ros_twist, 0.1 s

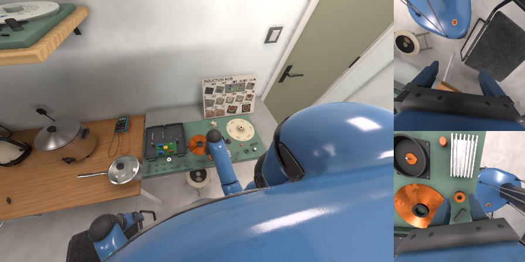R 357 -271 866, 0 -6 -100, -100 3 0, 44. L 221 248 861, 0 0 -100, -20 98 0, 94. Base. Camera 94 -32 1620, 51 -26 -82, -45 -89 0

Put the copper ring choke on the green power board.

right_twist: {linear: {x: -0.001, y: 0.003, z: -0.084}, angular: {x: 0.15, y: 0.00, z: 0.00}}
right_gripper: {position: 0.044}
left_twist: {linear: {x: 0.000, y: 0.000, z: 0.000}, angular: {x: 0.00, y: 0.00, z: 0.00}}
left_gripper: {position: 0.094}
cmd_vel: {linear: {x: 0.000, y: 0.000}, angular: {z: 0.00}}
